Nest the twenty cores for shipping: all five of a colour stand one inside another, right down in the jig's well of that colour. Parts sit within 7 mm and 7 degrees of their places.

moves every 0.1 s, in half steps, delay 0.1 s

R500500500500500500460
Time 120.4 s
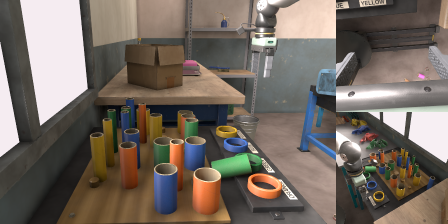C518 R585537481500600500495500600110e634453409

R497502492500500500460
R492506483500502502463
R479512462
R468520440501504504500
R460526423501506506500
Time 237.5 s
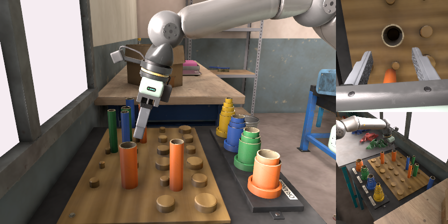C518 R481557387472596499495500600060e584488409

R484504498
R494502501
hold
hold
R500512498
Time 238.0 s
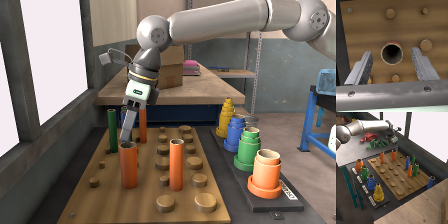C518 R476558387469595498495500600060e581494409

R502524498
R502534498
R500536498
R500532500
R500520500
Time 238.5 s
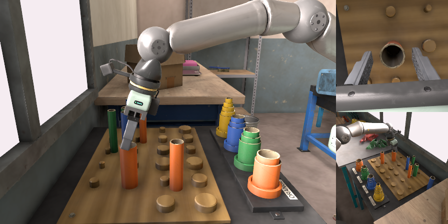C518 R476565387469595498495500600060e581495409

R500508500
hold
hold
R500500500502500500479
hold
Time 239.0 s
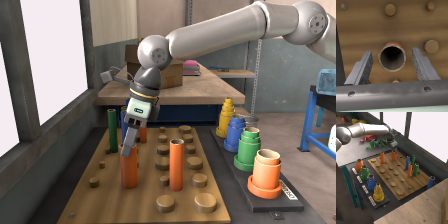C518 R476568387469595498495500600060e580496409

hold
R500500500498500500497
hold
hold
hold
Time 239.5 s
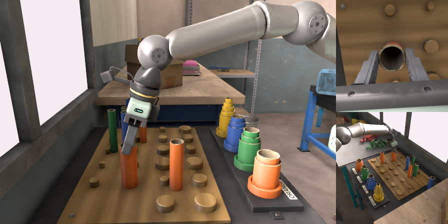C518 R476568387469595498495500600040e580496409

R500486500
R500468500
R500454500
R500446500
R504432499
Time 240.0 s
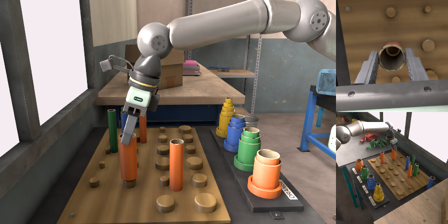C518 R476560387469595498495500600040e581494409

R512416498
R528410496
R544414496
R564426496
R582442493
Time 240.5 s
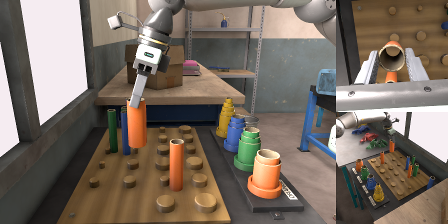C518 R483537386469595498495500600040e587483410

R594460494502500500500
R598478493e589418499
R602492493
R604502493
R602510493
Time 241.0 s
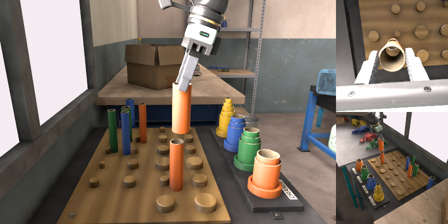C518 R510530384468595499495500600040e611459411

R602514493
R602516493
R602516493
R602518491
R600518491
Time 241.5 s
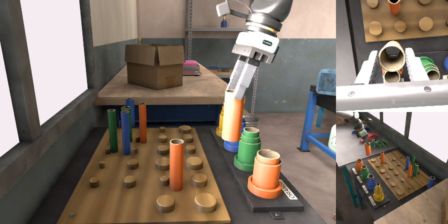C518 R539534382469595499496500600040e633447415

R586520493
R570522495
R542522497
R518518498
R504510499
